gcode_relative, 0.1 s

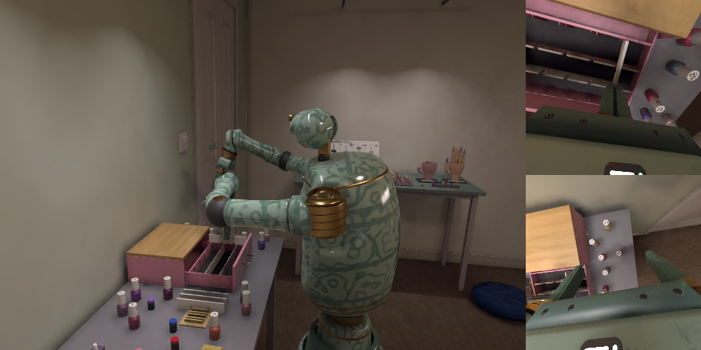R 558 -316 267, 38 4 -92, 9 -100 -1, 110. L 457 -119 106, 0 0 -100, 1 -100 0, 3. Base. Camera 97 1113 661, 17 -96 -23, -98 -18 1

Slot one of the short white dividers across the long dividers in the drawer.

T2 G91 G1 X0.2 Y-0.1 Z-2.8 A0.0 B0.0 C0.0 S0.0
